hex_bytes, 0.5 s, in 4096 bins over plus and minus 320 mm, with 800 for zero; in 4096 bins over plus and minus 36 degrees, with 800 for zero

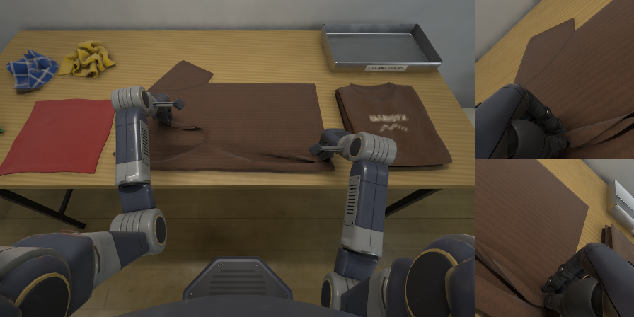R 262 620 367, 0 100 0, 0 0 100, 0, tips 14 41 125, 22 52 126, 4 52 126, -13 47 121, -28 49 109. L -236 619 503, 0 100 0, 0 0 -100, 0, tips 15 -40 125, 22 -53 126, 2 -48 125, -12 -47 122, -28 -49 109. Base. Head 0 60. Camera 1449, 0 87 50, 100 0 0

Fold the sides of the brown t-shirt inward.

7FF8247FB80080080097F7E165A89181392C8437FA8CD8247FB8B580C8018AA8038027DD7FC8008008009867E09A088C8106C584B7FD72E8217FE752801801756805800800800800800
